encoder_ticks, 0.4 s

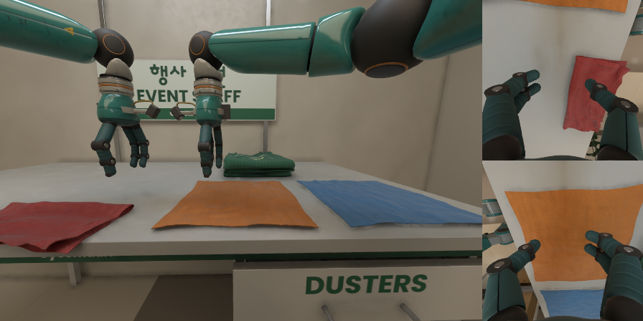R joints 117 23 -65 67 86 -99 68, 547 68 892, 1 -1 -100, 100 0 1, 69, tips 0 -44 146, 12 42 146, -12 43 146. L joints 110 75 -73 96 -82 90 -133, 545 261 895, 1 0 -100, -100 0 -1, 70, tips 0 44 146, 12 -43 147, -12 -43 147. Torso joints 375. Base. Head 0 9. Camera 186 0 957, 99 0 -15, 0 -100 0
3379,2310,1303,2805,3028,924,2827,69,0,-44,146,12,42,146,-12,43,146,3295,2898,1218,3144,1114,3073,537,70,0,44,146,12,-43,147,-12,-43,147,375,0,0,2048,2048,2146

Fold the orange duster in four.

3379,2311,1304,2807,3028,923,2828,70,0,-43,146,12,43,146,-12,43,146,3295,2899,1218,3145,1114,3073,538,71,0,44,146,12,-43,147,-12,-43,147,375,-4,-60,2048,2046,2146
